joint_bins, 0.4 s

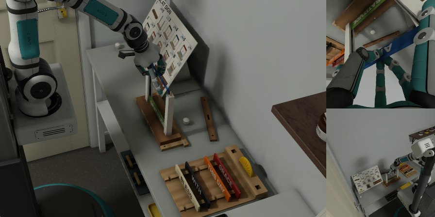R joints -8 -5 137 -4 23 8, 502 59 271, 43 3 -90, 90 6 43, 4, tips 0 -10 146, 100 -33 140, 6 8 146, -6 8 146, -89 -29 145. Torso joints 667. Base. Camera 55 -1212 1360, 26 68 -69, 95 -32 4

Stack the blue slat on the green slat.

127 143 106 131 164 124 0 128 128 128 128 128 128 127 128 128 128 128 128 128 128 128 128 128 128 128
